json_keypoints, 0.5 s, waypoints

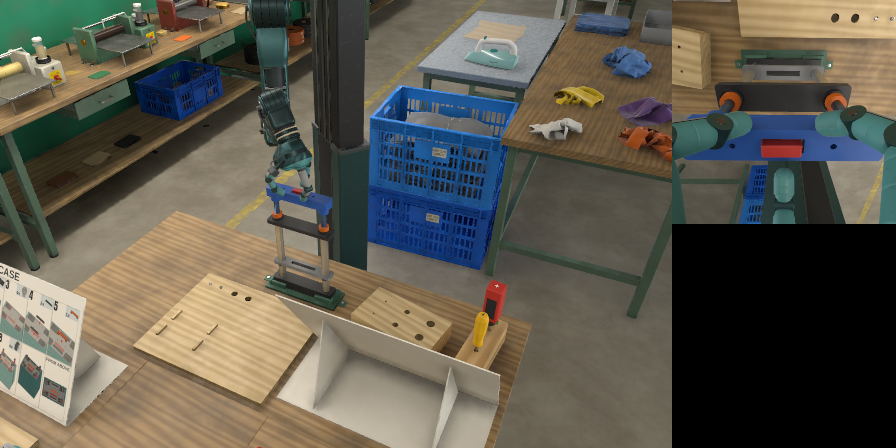R 136 300 368, -4 -4 -100, 18 -98 3, 58, tips 0 -38 145, 32 19 144, -32 19 144. Base. Camera 514 1502 1166, -31 -75 -59, -92 39 -2
{"arm": {"points": [140.9, 304.8, 488.1, 129.0, 338.9, 367.2, 143.3, 261.8, 369.4], "thumb": [0.0, -38.0, 144.6], "index": [32.2, 18.6, 144.1], "middle": [-32.4, 18.7, 144.0]}, "base": [0.0, 0.0, 0.000]}

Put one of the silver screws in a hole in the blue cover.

{"arm": {"points": [218.7, 333.1, 476.3, 215.0, 355.6, 355.8, 212.9, 305.7, 356.9], "thumb": [0.0, -25.3, 136.4], "index": [19.2, 10.7, 136.3], "middle": [-19.4, 10.9, 136.5]}}
